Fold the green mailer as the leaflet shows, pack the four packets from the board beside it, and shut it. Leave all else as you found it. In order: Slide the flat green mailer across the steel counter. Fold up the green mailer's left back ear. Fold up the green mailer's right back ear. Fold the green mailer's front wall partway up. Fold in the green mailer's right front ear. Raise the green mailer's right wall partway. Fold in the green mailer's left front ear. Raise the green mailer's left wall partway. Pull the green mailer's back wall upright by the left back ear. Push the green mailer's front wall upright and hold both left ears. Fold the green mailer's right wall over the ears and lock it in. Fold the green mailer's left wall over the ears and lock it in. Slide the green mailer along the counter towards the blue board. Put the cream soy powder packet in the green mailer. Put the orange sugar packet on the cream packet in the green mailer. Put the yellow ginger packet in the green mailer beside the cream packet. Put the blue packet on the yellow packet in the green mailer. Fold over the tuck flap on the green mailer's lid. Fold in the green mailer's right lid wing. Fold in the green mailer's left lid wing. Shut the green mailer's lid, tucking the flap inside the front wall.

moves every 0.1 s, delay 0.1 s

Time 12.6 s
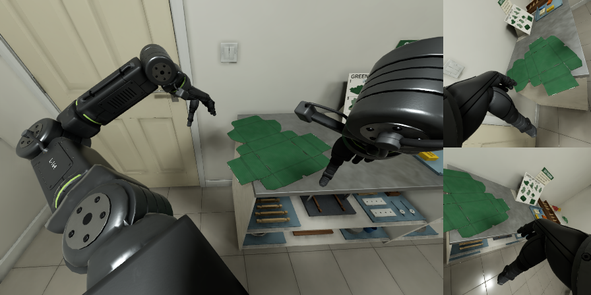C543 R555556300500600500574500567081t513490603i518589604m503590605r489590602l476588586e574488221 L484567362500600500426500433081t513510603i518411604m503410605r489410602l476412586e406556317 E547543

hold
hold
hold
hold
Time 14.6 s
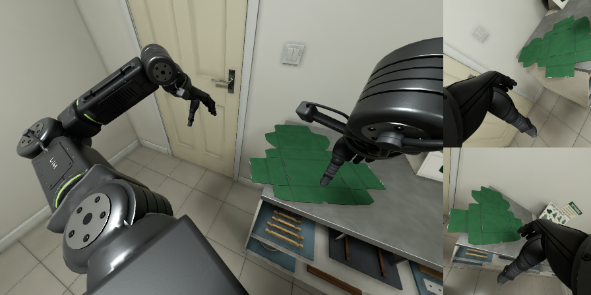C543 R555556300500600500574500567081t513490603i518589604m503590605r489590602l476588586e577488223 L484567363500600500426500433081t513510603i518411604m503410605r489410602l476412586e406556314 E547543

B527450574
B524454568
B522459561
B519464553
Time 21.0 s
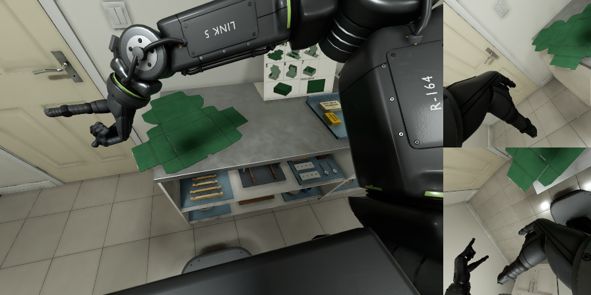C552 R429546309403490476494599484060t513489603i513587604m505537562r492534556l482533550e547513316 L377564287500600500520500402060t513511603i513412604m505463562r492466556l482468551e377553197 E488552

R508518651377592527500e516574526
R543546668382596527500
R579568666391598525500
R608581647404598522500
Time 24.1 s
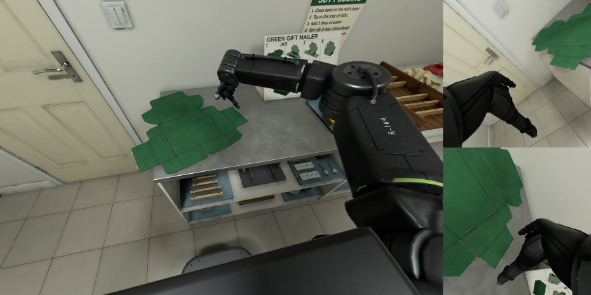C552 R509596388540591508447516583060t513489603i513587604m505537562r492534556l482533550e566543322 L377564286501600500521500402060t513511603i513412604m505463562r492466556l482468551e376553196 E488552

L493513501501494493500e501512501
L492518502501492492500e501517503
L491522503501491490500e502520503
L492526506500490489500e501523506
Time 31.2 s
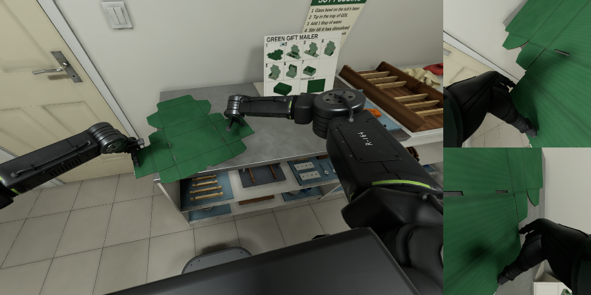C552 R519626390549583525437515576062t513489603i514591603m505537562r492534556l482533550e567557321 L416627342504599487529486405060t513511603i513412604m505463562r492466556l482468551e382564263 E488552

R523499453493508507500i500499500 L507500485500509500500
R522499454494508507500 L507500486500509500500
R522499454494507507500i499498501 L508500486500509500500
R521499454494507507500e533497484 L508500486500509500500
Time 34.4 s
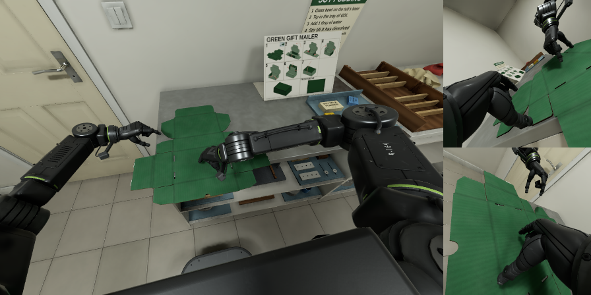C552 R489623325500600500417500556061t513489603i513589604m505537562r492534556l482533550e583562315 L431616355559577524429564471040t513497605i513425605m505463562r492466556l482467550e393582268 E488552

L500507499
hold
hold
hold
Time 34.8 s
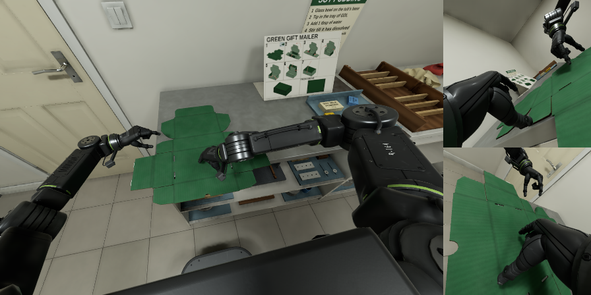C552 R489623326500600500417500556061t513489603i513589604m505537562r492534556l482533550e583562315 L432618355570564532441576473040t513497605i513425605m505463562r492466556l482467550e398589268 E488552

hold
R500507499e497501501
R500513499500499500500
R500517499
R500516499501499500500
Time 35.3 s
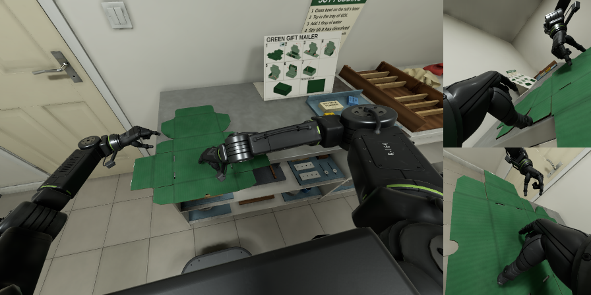C552 R489624326499600500417500556061t513489603i513589604m505537562r492534556l482533550e583562315 L432618355570564532441576473040t513497605i513425605m505463562r492466556l482467550e398589268 E488552

R500511498506499501500
R500506497511499502500
R501506497516500503500
R501506497518500503500
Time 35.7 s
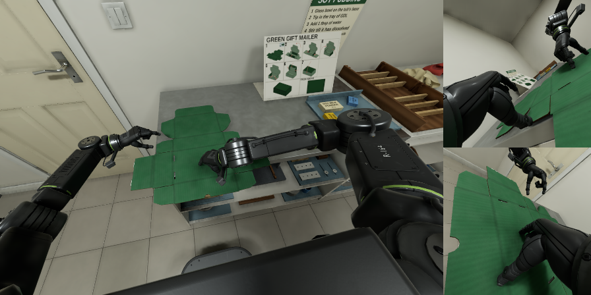C552 R489628326499600506417495555062t512488603i512590604m505537562r492534556l482533550e583566314 L432618356570564532441576473040t513497605i513425605m505463562r492466556l482467550e398589268 E488552

R501506497519500503500t501502501
R501505497518500503500i501499500 L502500500
R501505498513500503500 L508501501500499500500
Rt500503501 L514502503e506508499
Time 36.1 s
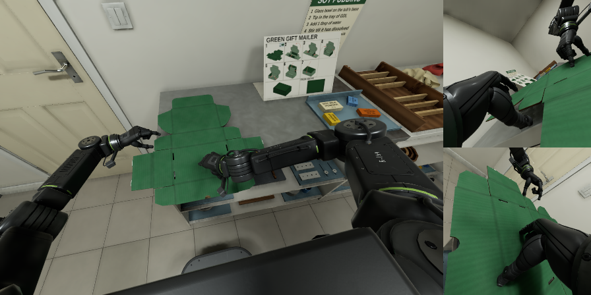C552 R489628326496597523417484553063t512488603i512589604m505537562r492534556l482533550e583571313 L432618356570564532441576473040t513497605i513425605m505463562r492466556l482467550e398589268 E488552

Rt501504501 L519502504
R501504501500500500500i502499501 L520502504500499500500
R501504502495500499500i502498501e498494503 L516501503
R501503503489500498500t501505502e496487506
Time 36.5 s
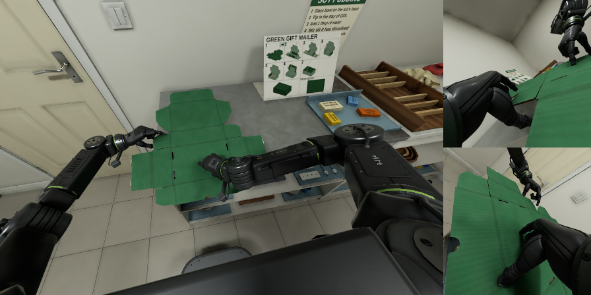C552 R489628325494596529417479552063t512488602i512590603m505537562r492534556l482533550e584572312 L437619357569565532442576472040t513497605i513425605m505463562r492466556l482467550e400591268 E488552

R500503503485500497500
R500503503482500496500
R500503503481500496500t501505502i502497501
R500503503482500496500 L502498500500500501500
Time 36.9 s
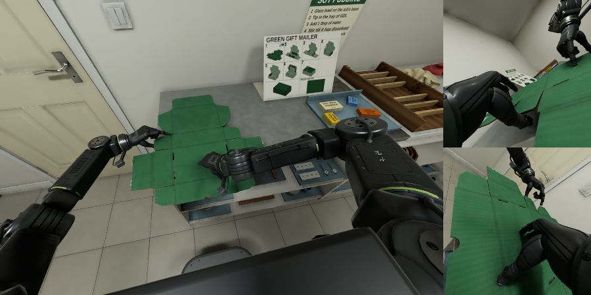C552 R489628326497599514417490554062t512489603i512590603m505537562r492534556l482533550e583567314 L438619357569564533442576472040t513497605i513425605m505463562r492466556l482467550e400592268 E488552

R500504502486500497500t501505502i502495502 L508488502497501506500
R500505501490500498500i502493503 L515478505495503512500
R500506500t501506502i502491503 L520475506494504517500
Ri502490503 L523478505494504520500
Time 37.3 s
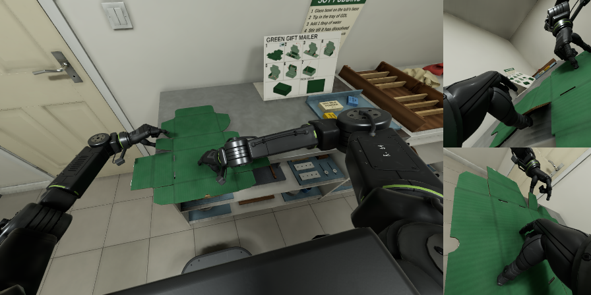C552 R489627326499600500417499555062t513489603i513590603m505537562r492534556l482533550e582564315 L441616358565570529436571471041t513497604i513425605m505463562r492466556l482467550e398588269 E488552

L524484505495504522500
Ri502489503 L525488504496504523500
Ri502488503 L527492504497504523500
Ri502487503 L528495504498504522500t499498500e502474519
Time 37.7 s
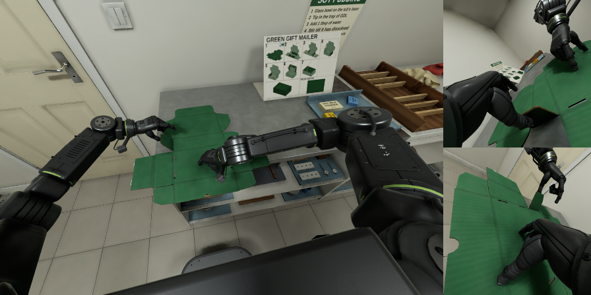C552 R489627326499600499417499555062t513488603i513589604m505537562r492534556l482533550e582564316 L448611359548585523420553471042t513498604i513425605m505463562r492466556l482467550e396580273 E488552

Rt501507502i502487503 L531499504500504521500
Ri502487503 L533502504502504519500
Rt500508502 L535507504504504517500t500497500
L535512504505504514500
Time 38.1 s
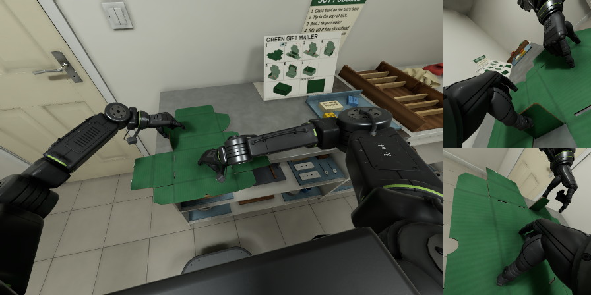C552 R489627326499600499417499555062t513488603i513589604m505537562r492534556l482533550e582564315 L457612360529593521410534474042t512498604i513425605m505463562r492466556l482467550e398574279 E488552

Rt500509503 L532518503506505511500
L528522502506504507500t500497500
L521523501506503504500
L516521501505503502500
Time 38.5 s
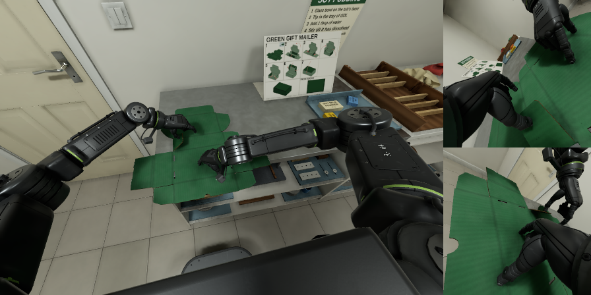C552 R489627326499600499417499555062t513488603i513589604m505537562r492534556l482533550e582564315 L466617362519595525405525480040t512497604i513425605m505463562r492466556l482467550e403575283 E488552

L509515500
Rt500509503 L503506499502500501500t501500501i500498500
L491485494498496501500t501507501i500492500e488487497
R503504500498500498500t500508502i501485504 L479465488494492502500t501514499i500488499e475473492
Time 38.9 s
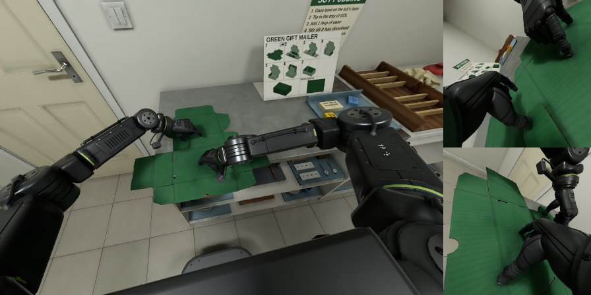C552 R489627326499600499417499555061t513489603i513589604m505537562r492534556l482533550e582564315 L469621362518594528404524483040t512496605i513423605m505463562r492466556l482467550e404577282 E488552

R512490507497498494500t500510502i500487503 L466453481491488503500t501517496i500489498
R522475518495496490500t500513501i500489502 L458454475489484504500t500511497i500494499
R532469533495493489500t499507500i499492501 L462464468488480504500t500504499
R537470546495491490500t499503499i499497499 L471474463488478503500t499499501
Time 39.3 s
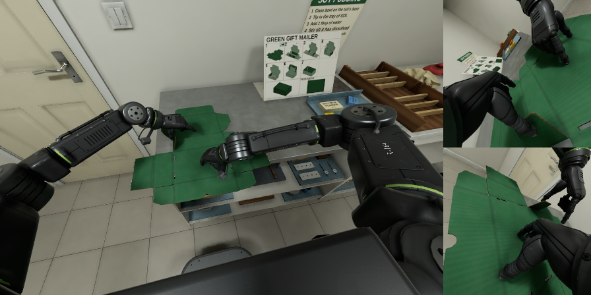C552 R493624329505600496416506553045t513500605i513578606m505537562r492534556l482533550e584557315 L459609356512597522407519469063t513512602i513411604m505463562r492466556l482467550e392566276 E488552

R539478555496489492500t500507500i500494500 L485485458488476503500t500498501
R540485561497488494500t501525499i501476499m500500498r500500498l500500498 L496493455489476502500
R539490564498486498500t500506500i500495500m501500500r500501500l500499500 L506500453490475502500
R539493565499483501500t500495500i500506500m500500501r500500501 L513505452491475501500
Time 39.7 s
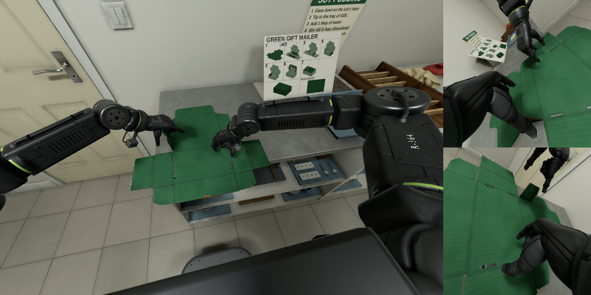C552 R503618343513599493412515544033t513508605i513570606m505537562r492534555l482533550e587550314 L453604345505599514416511448061t513511603i513411604m505463562r492466556l482467550e386561270 E488552

R536494562500478507500m500500501r500500501l500500501 L521508452491475501500e494497492
R533495556501474512500 L528512453492475501500
R526496544502471518500 L539518461493478501500
R519497532503471523500 L549526470495483500500
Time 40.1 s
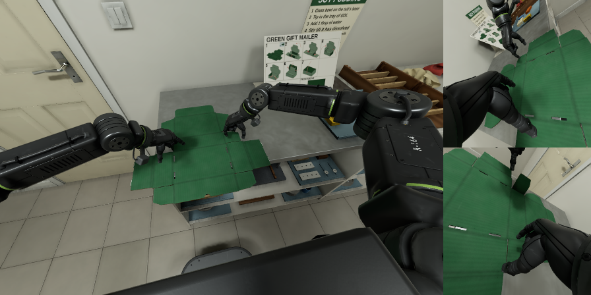C552 R516616364509599494403510521040t513504605i513576606m505537562r492534556l482533550e587555314 L459607329500600504435503424061t513511603i513411604m505463562r492466556l482467550e383561267 E488552

R513499522504475529500 L551538483496489500500
R509501515504480533500 L546545492
R506503510503488536500e492534494 L532537497
R505505506503495537500e493535493 L517523498
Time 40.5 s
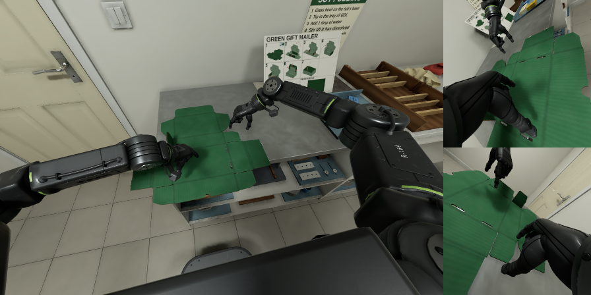C552 R519615371485599496401485497041t513503605i513576606m505537562r492534556l482533550e585562314 L472617323500600500444500417061t513511603i513411604m505463562r492466556l482467550e390568273 E488552

R503506502502502538500e496538489
R503507500501506538500e494544485 L501503498501500500500
R503508498500510537500e493549481
R503510497499512535500e491549479 L500500499
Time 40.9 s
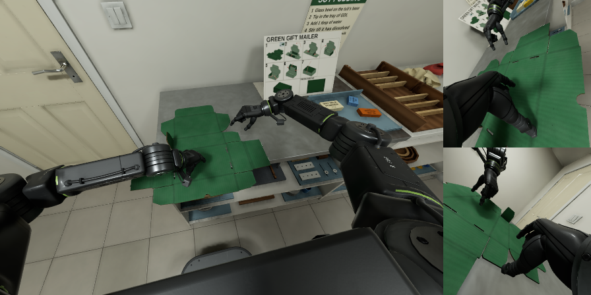C552 R519616373448585497415448494041t513503605i513576606m505537562r492534556l482533550e584574311 L477622323500600500445499417061t513511603i513411604m505463562r492466556l482467550e394572275 E488552

R503508496498510526500e492537483
R502505496499506515500e494523490
hold
R499501498
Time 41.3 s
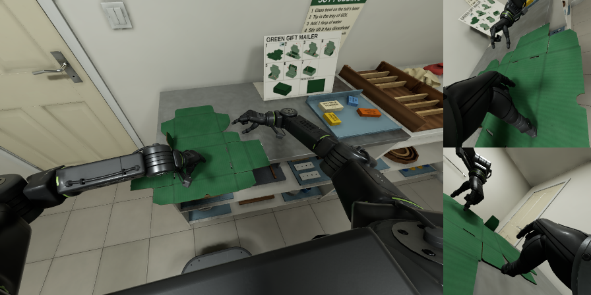C552 R519618373424565503435424503041t513503605i513576606m505537562r492534556l482533550e582586305 L477623323500600500445500417061t513511603i513411604m505463562r492466556l482467550e394573275 E488552

hold
hold
hold
hold
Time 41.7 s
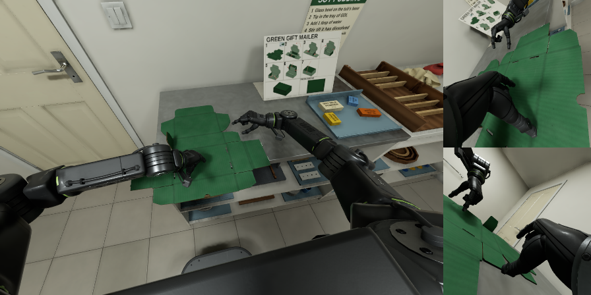C552 R519618373423564503436423503041t513503605i513576606m505537562r492534556l482533550e582587305 L477623323500600500445500417061t513511603i513411604m505463562r492466556l482467550e394573275 E488552

R498498498
L499500499
R498499498
R499499498
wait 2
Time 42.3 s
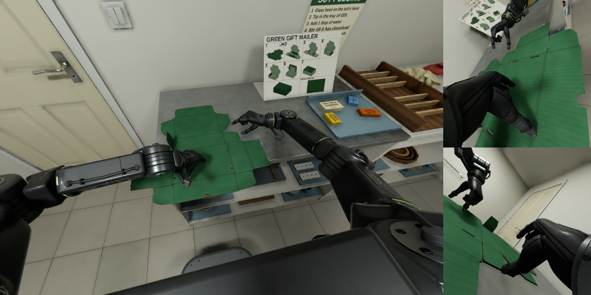C552 R519618373423564503436423503041t513503605i513576606m505537562r492534556l482533550e582587305 L476623323500600500445500417061t513511603i513411604m505463562r492466556l482467550e394573275 E488552

hold
L500507499
L500513499
L500517499
L500516499501500500500
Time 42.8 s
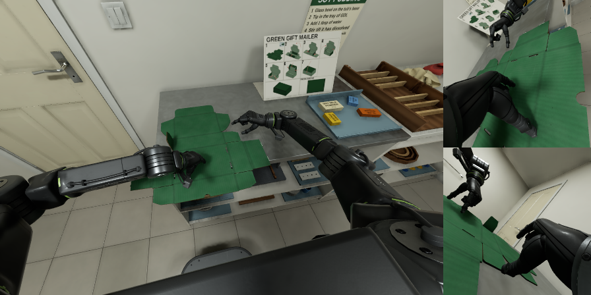C552 R519618373423564503436423503041t513503605i513576606m505537562r492534556l482533550e582587304 L477625323500600500445500417061t513511603i513411604m505463562r492466556l482467550e394573275 E488552

L500511498506500501500
L500507497511500502500
L499506496515500503500
L499506496517500503500
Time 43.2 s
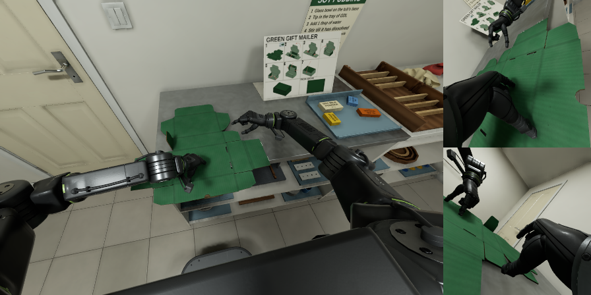C552 R519618373423564503436423503041t513503605i513576606m505537562r492534556l482533550e582587305 L477627323499600506445505417062t512512603i512410603m505463562r492466556l482467550e394576274 E488552

L499506497518500504500t500498501e499515489
R498500499 L499506497518500504500t500498501i501501501e500515489
R492500498 L499506498514500503500t501498501
R485502496e495508497
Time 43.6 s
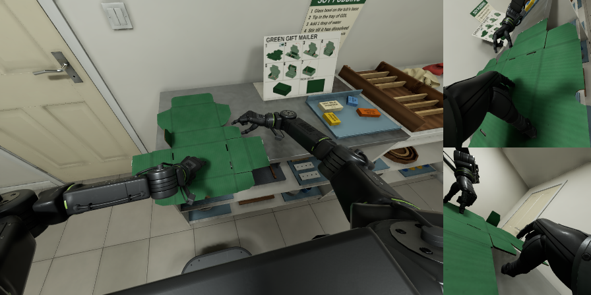C552 R518618373423564503436423503041t513503605i513576606m505537562r492534556l482533550e581587305 L477628323495596527444519419062t512511603i512411604m505463562r492466556l482467550e394581270 E488552

R479502495e492512496 Li502501501
R477503494e491514495 L498505500500500500500t501497501
R483502496e492510496 L498504501494500499500
R489501497 L498504502489500498500
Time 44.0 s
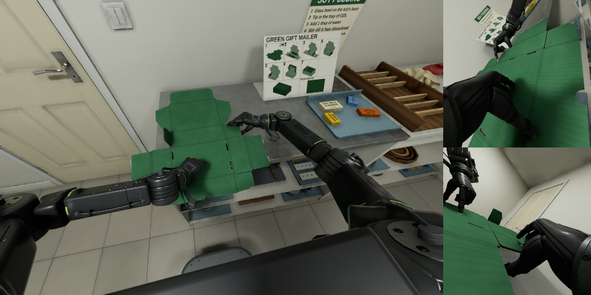C552 R513619372424564503436423503041t513503605i513576606m505537562r492534556l482533550e580590304 L477628323494595529444521420062t513511603i513410603m505463562r492466556l482467550e394582270 E488552

L499503503484500497500i502503501
L499503503482500497500
L499503503481500496500i501504502
R499498500500500499500 L499504503482500496500
